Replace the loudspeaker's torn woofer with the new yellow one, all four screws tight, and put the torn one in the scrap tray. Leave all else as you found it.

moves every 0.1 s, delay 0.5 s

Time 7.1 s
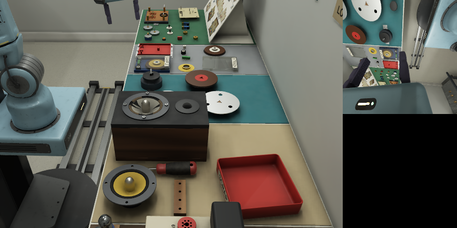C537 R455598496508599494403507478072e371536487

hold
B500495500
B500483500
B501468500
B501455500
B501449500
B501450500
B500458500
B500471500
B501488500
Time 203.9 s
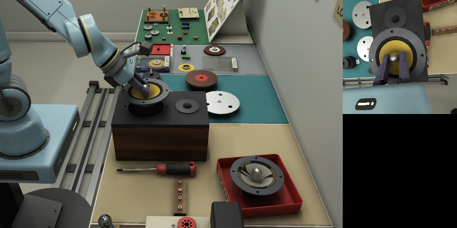C537 R485619431565576503505500400021e387536452

hold
hold
hold
hold
hold
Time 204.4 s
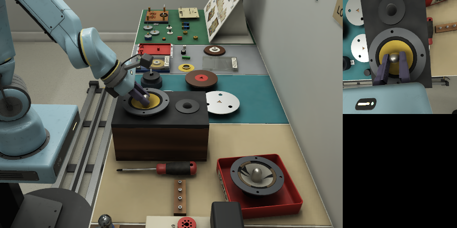C537 R485626431565576503505500400021e393536455

hold
R500500500
R501501500
R501502500
R500503500
R499504500
R499504501
R500503501
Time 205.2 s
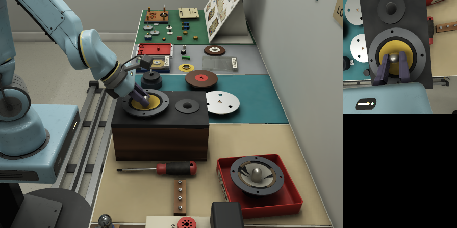C537 R485626431565576503505500400021e393536455

R500502500
R500502500
R499502500
R499498500
hold
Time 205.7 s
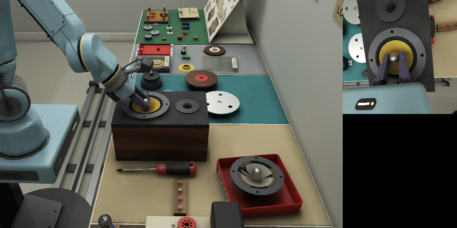C537 R485628431565576503505500400021e396537456

R500499500
hold
hold
hold
hold
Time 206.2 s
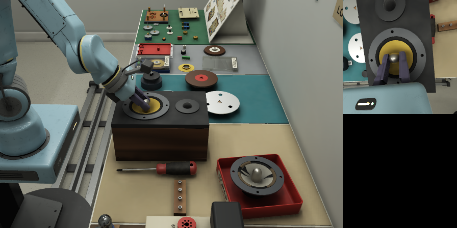C537 R485629431565576504505500400021e396537456

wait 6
R500500500500500500510
R500500500500500500506
hold
hold
hold
hold
R497495498
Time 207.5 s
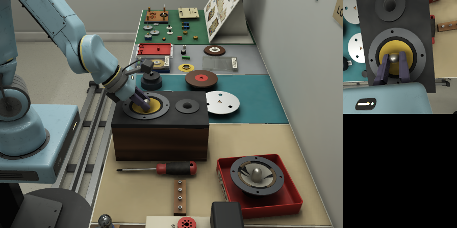C537 R485629431565576504505500400022e397537457

R495488497500500500488
R495482496498497501500
R497479496496495502500
R497478494495494502500
R500481489491489503500
R507489480482477506500
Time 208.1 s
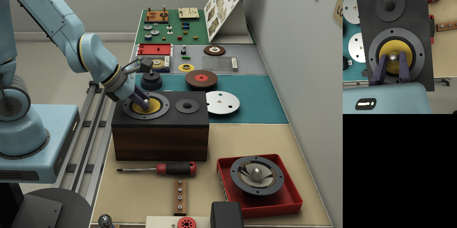C537 R484627431565576503505500400027e395537456

R513496473476468509500
R514500472476466509500
R513501474479467509500
R513502474480467509500e537508501
R514503473480464509500e537510496
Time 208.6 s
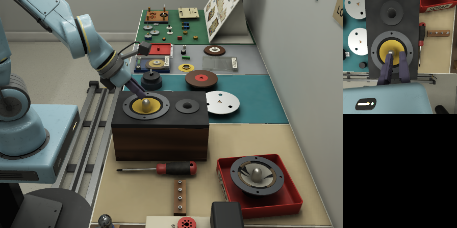C537 R483617427561579504520489403015e386536452

R514503471480461510500
R514503472482459510500
R514503471484458510500
R514503470485456510500
R514504471486455511500
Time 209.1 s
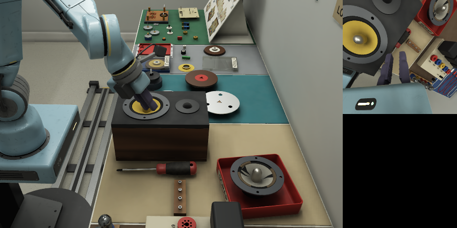C537 R491617412545589503575463445015e406539456

R513504469488453511500
R513504468491453511500
R513507468492453511500
R512518470494454511500
R510531473497459510500
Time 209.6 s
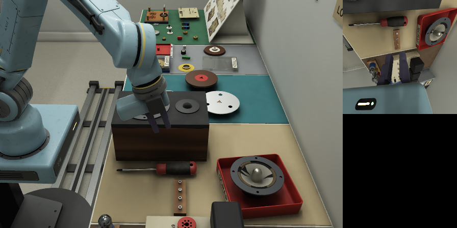C537 R498618396526597502593475527015e425546449

R506545482499475506500
R503553493499489502500
R500552500
R500546501
R500532501
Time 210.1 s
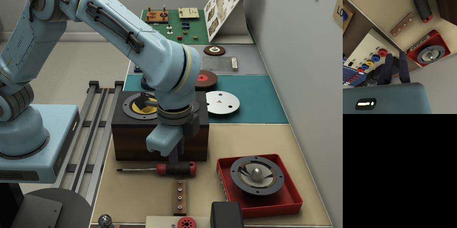C537 R505624380504600500541498591015e441558434

R500520501
R500509500
hold
R500499500
hold
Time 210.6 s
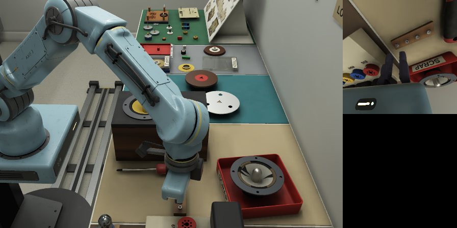C537 R506650376500600500526500597015e449568427

hold
hold
hold
R500505500
R499509499
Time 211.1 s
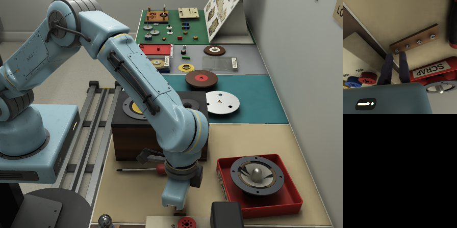C537 R506654376500600500526500597015e450570426

R499510498
R499507498
R500504499
hold
R500501500501500501491
hold
R500501499500500500500
